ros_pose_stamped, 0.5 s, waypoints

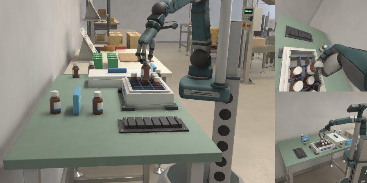R 240 490 178, 0 0 -100, 37 93 0, 21, tips 15 28 125, 21 64 126, 4 63 125. Base. Camera -110 1777 393, 28 -93 -26, -96 -29 2
pose: {position: {x: 0.2395, y: 0.4898, z: 0.1781}, orientation: {x: 0.187, y: 0.982, z: 0.000, w: 0.002}}
gripper: {position: 0.0206}
thumb: {thumb_x: 0.0147, thumb_y: 0.0279, thumb_z: 0.1246}
index: {index_x: 0.0214, index_y: 0.0637, index_z: 0.1258}
middle: {middle_x: 0.0039, middle_y: 0.0633, middle_z: 0.1254}
base: {forward: 0.0000, left: 0.0000, turn_left: 0.000}

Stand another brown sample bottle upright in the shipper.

pose: {position: {x: 0.2353, y: 0.4928, z: 0.1572}, orientation: {x: 0.189, y: 0.982, z: 0.009, w: 0.000}}
gripper: {position: 0.0060}
thumb: {thumb_x: 0.0165, thumb_y: 0.0409, thumb_z: 0.1215}
index: {index_x: 0.0206, index_y: 0.0540, index_z: 0.1230}
middle: {middle_x: 0.0041, middle_y: 0.0599, middle_z: 0.1243}
